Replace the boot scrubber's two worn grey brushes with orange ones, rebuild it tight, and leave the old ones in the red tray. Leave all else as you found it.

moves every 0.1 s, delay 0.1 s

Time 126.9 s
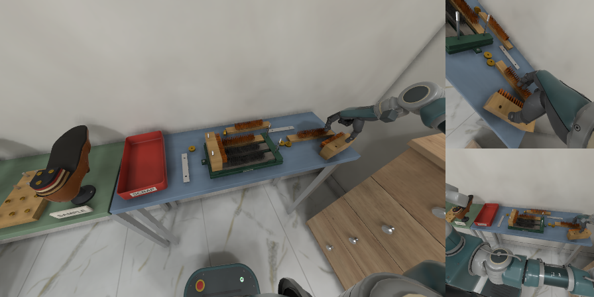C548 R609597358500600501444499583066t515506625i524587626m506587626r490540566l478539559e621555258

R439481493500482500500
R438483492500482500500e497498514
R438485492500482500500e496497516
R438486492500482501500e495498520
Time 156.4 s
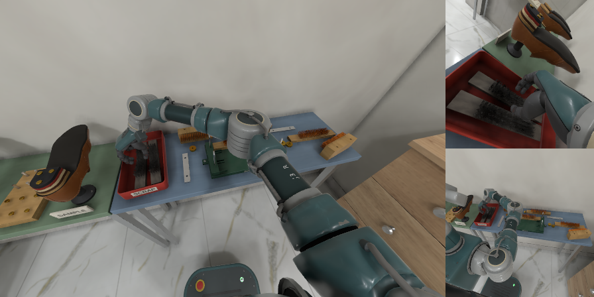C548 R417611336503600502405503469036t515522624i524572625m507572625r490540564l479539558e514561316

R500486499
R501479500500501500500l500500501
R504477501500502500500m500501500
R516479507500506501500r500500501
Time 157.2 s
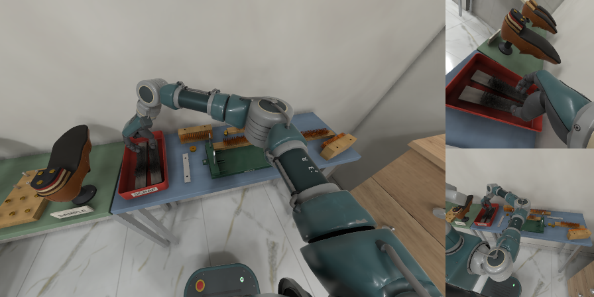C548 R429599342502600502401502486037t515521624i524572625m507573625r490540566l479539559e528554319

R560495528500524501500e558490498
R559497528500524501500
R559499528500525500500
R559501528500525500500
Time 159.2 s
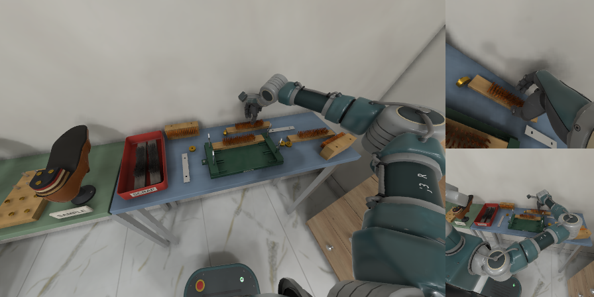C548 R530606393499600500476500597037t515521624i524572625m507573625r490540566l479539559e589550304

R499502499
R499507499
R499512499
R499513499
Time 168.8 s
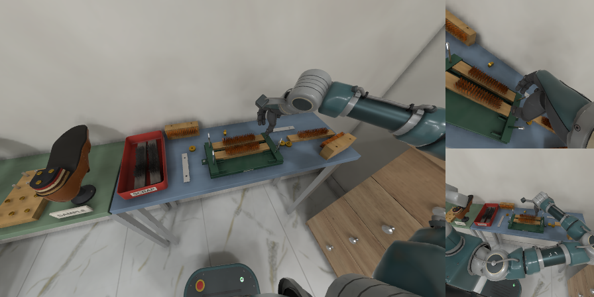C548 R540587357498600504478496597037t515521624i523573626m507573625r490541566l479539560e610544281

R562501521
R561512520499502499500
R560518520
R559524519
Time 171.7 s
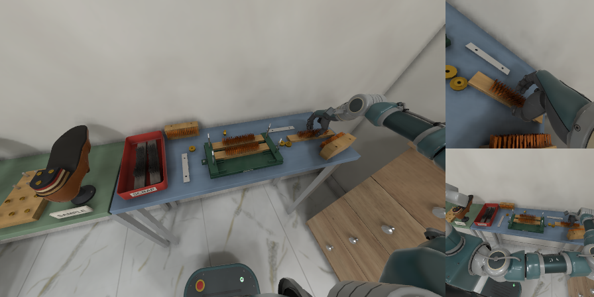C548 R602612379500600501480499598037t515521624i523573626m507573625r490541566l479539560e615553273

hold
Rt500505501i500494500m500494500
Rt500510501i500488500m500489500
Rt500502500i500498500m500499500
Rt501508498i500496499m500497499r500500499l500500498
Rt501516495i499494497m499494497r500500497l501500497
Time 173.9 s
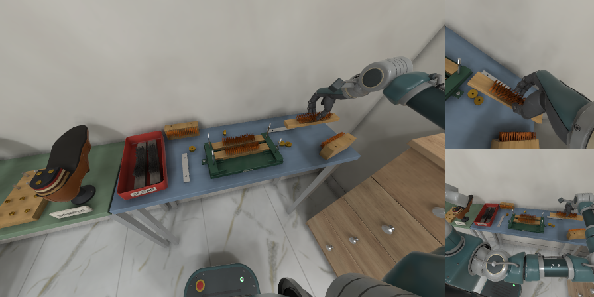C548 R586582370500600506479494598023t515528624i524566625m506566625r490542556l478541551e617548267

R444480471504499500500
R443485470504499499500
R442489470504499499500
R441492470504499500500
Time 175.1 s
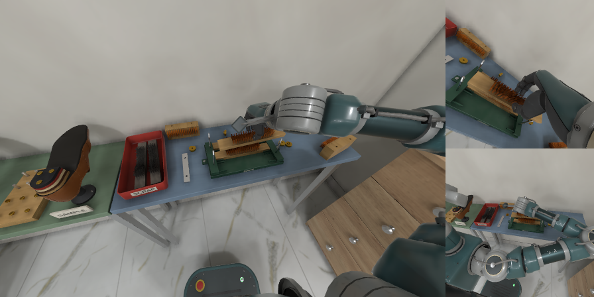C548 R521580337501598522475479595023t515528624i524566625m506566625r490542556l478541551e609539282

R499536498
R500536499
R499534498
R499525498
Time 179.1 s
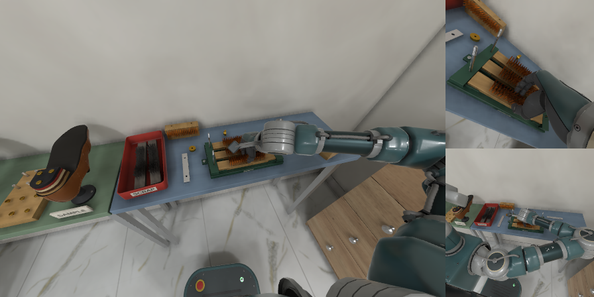C548 R521608337500600503477497597026t515526624i524567625m507567625r490543556l478541551e606549287

hold
R499497499i500501500m500501500
R499493498i500500499m500501500
R500487498t500499500i500499500
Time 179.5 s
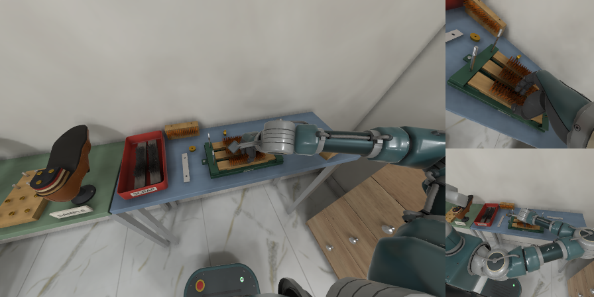C548 R521607337500600503477497597029t515525624i524569625m507569625r490543556l478541551e606549287

R500480499i500501500r500498504l501498503
R499481499t500499500r500499504l501498505e501489497
R498489499r499500505l500499504e500494499
Rm500501500r500499505l500500502e499499500
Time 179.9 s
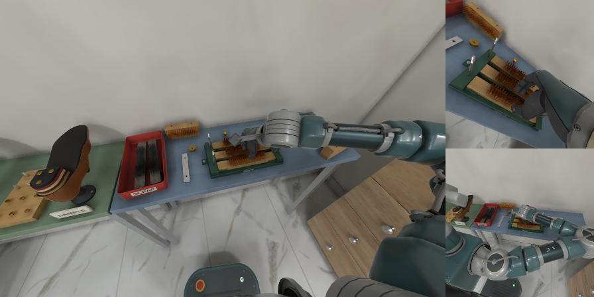C548 R521600337500600503477497597030t515524624i524569625m507569625r490541560l479539554e606546287

Rr500499505l500500502
R500500499r500499503
R505497500t500494500i500506500m500506500r500500502l500500502
R514492502500499499500t500488500i500512500m500511500
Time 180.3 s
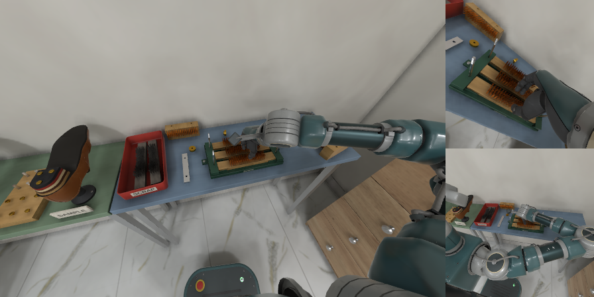C548 R521600337500600503477497597031t515524624i524570625m507570625r490540565l478539557e606545287

R529486506500498499500t500484500i500516500m500515500l500500502
R544482509500496500500t500487500m500512500
R554481511500496500500l501500501
R558483512500495500500t500497500
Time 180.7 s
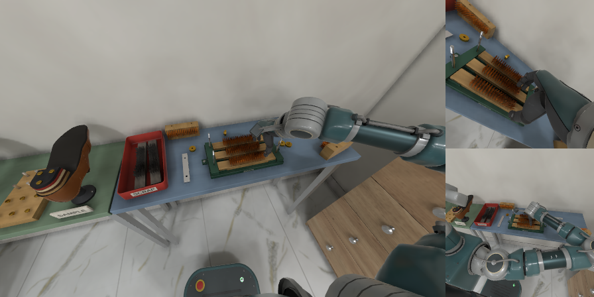C548 R535595340500600503473497596063t515508624i524586625m507586625r490540566l478539559e613546276

R558487513500495500500
R559491513500495500500
R560496513499495500500
R561500513499495499500
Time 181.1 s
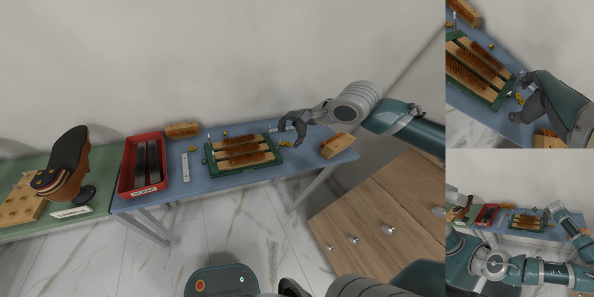C548 R560590346500600502467498594066t515506624i524587625m507587625r490540566l479540559e620550260

R561504513500495499500
R560507512500495499500
R560509512500495500500
R559513512500495500500
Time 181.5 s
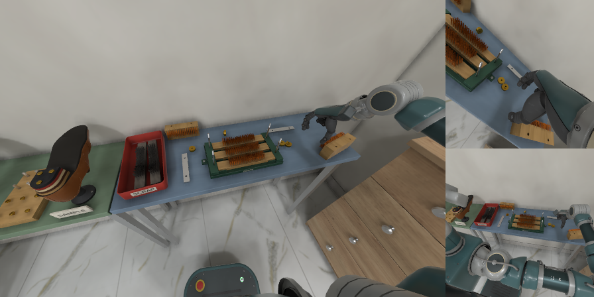C548 R585592352500600501460499592066t515506624i524587625m507587625r490540566l479540559e622553253

R558515512500495499500
R557517512500495499500
R549516510500496499500
R538513507500497499500
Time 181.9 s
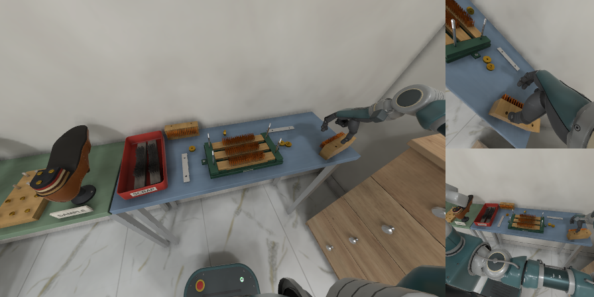C548 R610599358499600501454499589066t515506624i524587625m507587625r490540566l479540559e621553254

R522508504
R509502501
hold
hold
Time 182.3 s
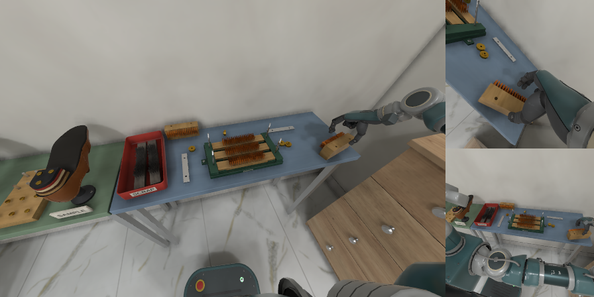C548 R618602360500600501452499588066t515506624i524587625m507587625r490540566l479540559e620553258

hold
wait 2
R498499499
hold
hold
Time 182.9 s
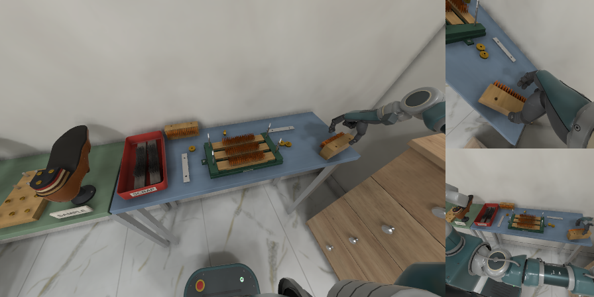C548 R618602360500600501452499588066t515506624i524587625m507587625r490540566l479540559e620553258

hold
R500505497500499500500
R501511496
R501514497501499500500
R499515498
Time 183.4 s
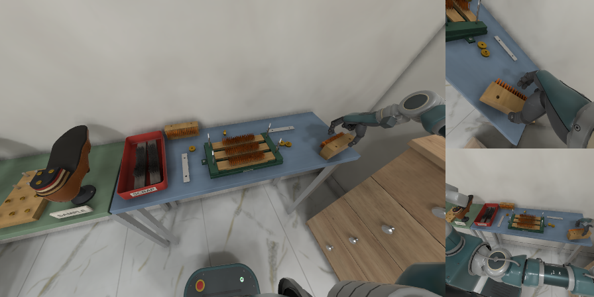C548 R618605359500600501451499587066t515506624i524587625m507587625r490540566l479540559e621553258

R499515498
R499514498
R499508499
hold
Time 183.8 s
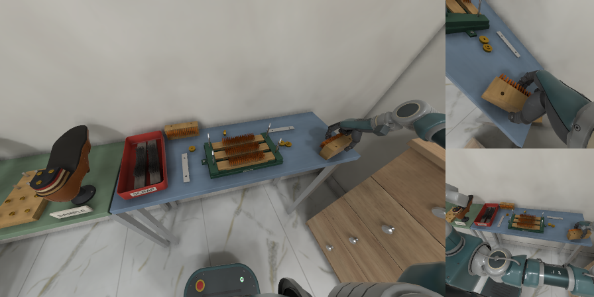C548 R619611359500600502451499587066t515506624i524587625m507587625r490540566l479540559e621554258

hold
hold
Rt500503500i500496500m500497500
R499499499t500509500i500490500m500492500
Rt500512500i500489500m500488500
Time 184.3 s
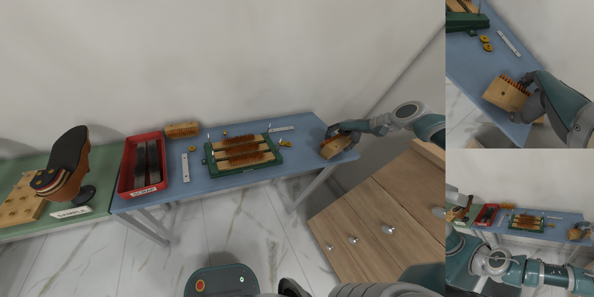C548 R618611359500600502451498587063t515508624i524584625m507586625r490540566l479540559e621554258

Rt500504500i500498500m499499500
Rt501510499i499497500m499499499r500500498l500500498
R499499499t501518498i499494500m499496499r500500497
Rt501519497i499491499m500493498l501500497
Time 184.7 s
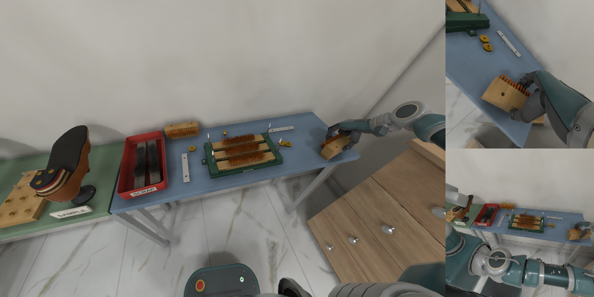C548 R618611359500600502451498587053t515513624i524581625m506582625r490540565l479540558e621554258

Rt501520497i499487498m500489498r500500497
Ri499486498r500500497l501501498
Ri499487499r500500497l500500498
Ri499488499r500500497l500500498
hold
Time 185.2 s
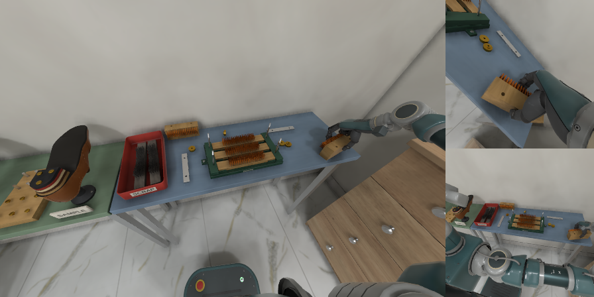C548 R618611359500600502451498587052t515513624i524580625m506580625r490540561l479540555e621554258

R499497499t501521497r500501497l500501498
R498489499
R494479500500498500500
R480470499500491500500r499501499l500501499
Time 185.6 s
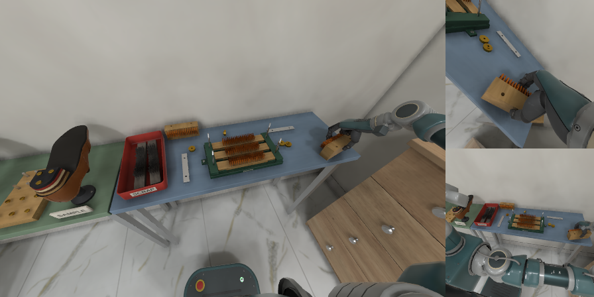C548 R618610359500600502451498587052t514513624i524580625m506580625r491541558l479541552e620554258

R464467498500483500500
R451466498500476500500
R445467499500472500500r500501499
R442469499499471500500
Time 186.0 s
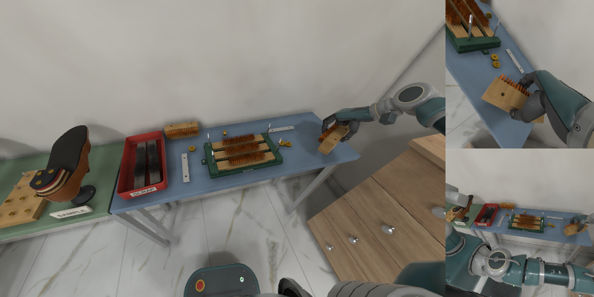C548 R606598359500600502433498575052t514513624i524580625m506580625r490542557l478542551e620553260

R440472498499470500500
R439473497500470500500e487490529
R439474498500470500500e484488532
R439476498500469500500e480488536
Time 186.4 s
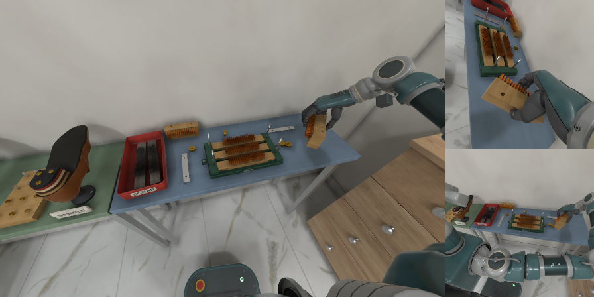C548 R581586358500600501408499540052t514513624i524580625m506580625r490542556l478542551e616550271

R438480498500469500500e476490539
R439484498500470500500e474493537
R444490498500472500500e472494536
R459502498500479501500
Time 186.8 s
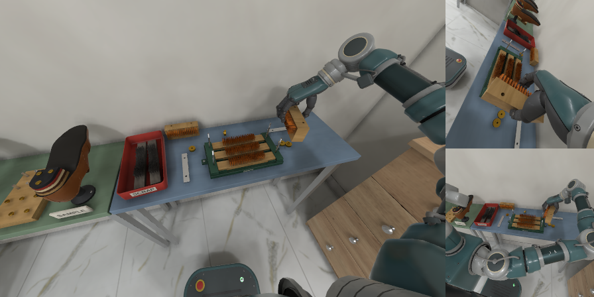C548 R556578357500600501400500497052t514513624i524580625m506580625r490542556l478542551e606546286

R476510498500488500500
R491509498
R498503498500499500500
hold
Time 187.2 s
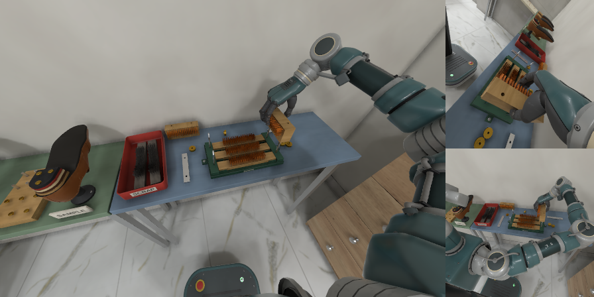C548 R545580357500600501403500476052t514513624i524580625m506580625r490542556l478542551e601546293

hold
R498499498500501501500
R498500497500502501500
R498502497
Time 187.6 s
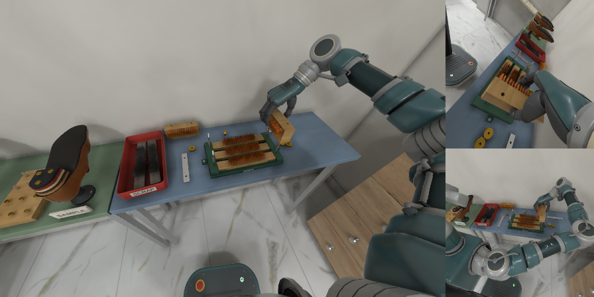C548 R545580357499600501403499476052t514513624i524580625m506580625r490542556l478542551e601546293

R499503498
R499504499
R499504499
R499505498
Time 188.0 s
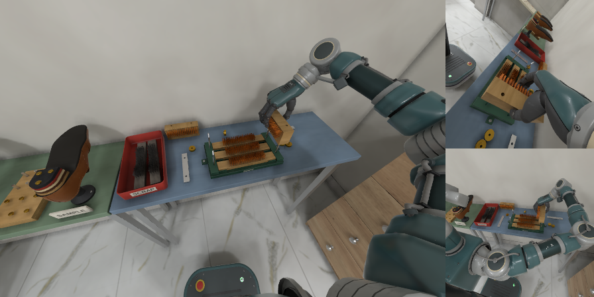C548 R545582356499600501403499477052t514513624i524580625m506580625r490542556l478542551e601547292

R499505498
R499503499
hold
hold
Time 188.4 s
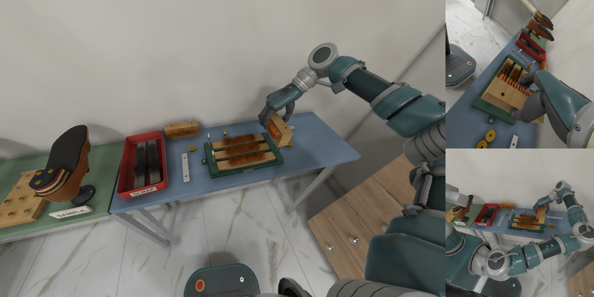C548 R545584356499600501403499477052t514513624i524580625m506580625r490542556l478542551e602548292

hold
R499500498
R499503498
R499510498
R499516499
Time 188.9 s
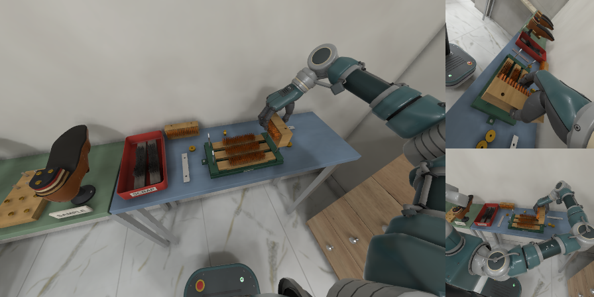C548 R544585356499600501403499477052t514513624i524580625m506580625r490542556l478542551e602548292

R499521499
R499523498t503521497m500491499
R499523498e501506499
R499521498e500506501
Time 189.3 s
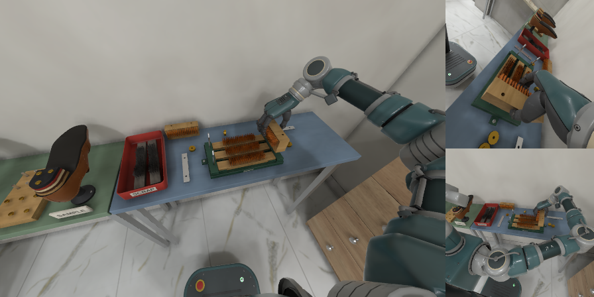C548 R544594356499600501403499477052t514513624i524580625m506580625r490542556l478542551e602551292

R499518499e500506500
R499514499e500505500
R499507499
hold
